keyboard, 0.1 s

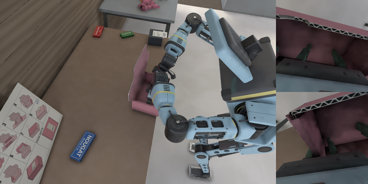R 161 951 900, -30 95 10, -32 0 -95, 33. L 130 965 747, -17 98 6, -32 0 -95, 70. Base. Camera 1762, 5 77 64, 100 -6 0

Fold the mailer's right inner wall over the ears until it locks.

R> r1 s1
